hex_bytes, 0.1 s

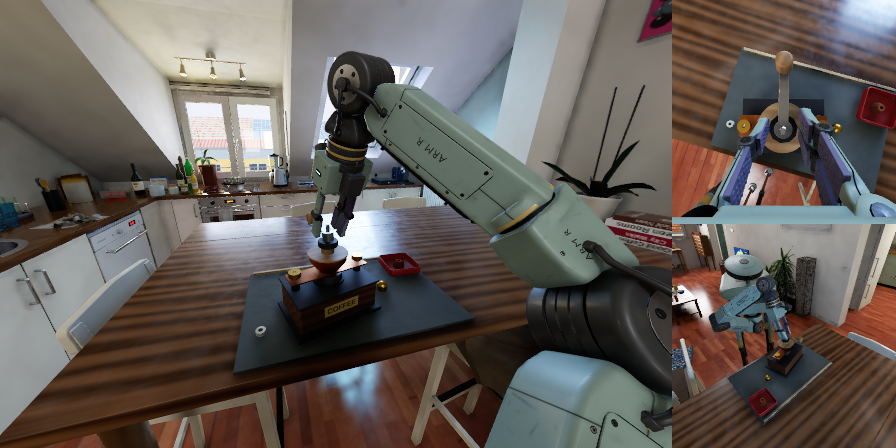R -16 149 423, -20 92 34, 86 0 51, 38. Base. Head 13 19. Camera 352, 0 32 95, 100 0 0

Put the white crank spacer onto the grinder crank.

8267F379C7FE8187E2AF8800800800800800
